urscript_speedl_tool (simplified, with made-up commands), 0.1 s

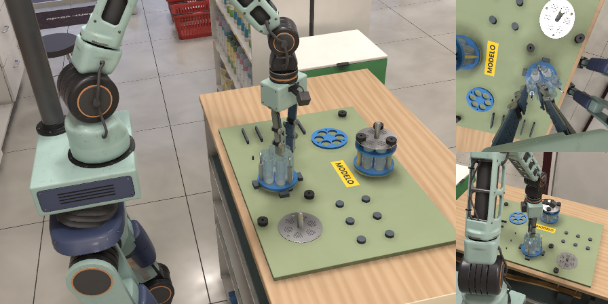R 92 721 1075, 1 100 1, -75 2 -67, 24. Base. Camera 832, -4 56 83, 100 7 0

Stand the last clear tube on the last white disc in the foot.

speedl(in_tool([0.000, 0.000, 0.000, 0.00, 0.00, 0.00]), a=5)
rq_move(183)
set_base([0.000, 0.000, 0.00])
